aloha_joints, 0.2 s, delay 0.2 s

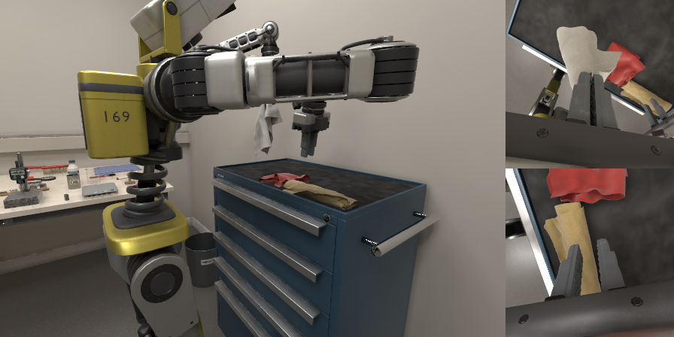R joints 94 42 -85 108 -85 85 -26, 432 -116 517, 8 18 -98, 99 4 9, 18. L joints 126 23 -100 64 -61 108 -116, 488 151 727, 0 0 -100, 37 -93 0, 3. Torso joints 483. Base. Camera -117 -626 614, 55 81 -20, 83 -56 0
[2.207, 0.409, -1.747, 1.124, -1.070, 1.892, -2.020, 0.02, 1.633, 0.737, -1.479, 1.893, -1.489, 1.485, -0.459, 0.17, 0.483, 0.000, 0.000, 0.000]

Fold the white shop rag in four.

[2.207, 0.408, -1.747, 1.123, -1.070, 1.892, -2.020, 0.04, 1.633, 0.736, -1.479, 1.893, -1.489, 1.485, -0.459, 0.17, 0.483, 0.000, 0.000, 0.000]
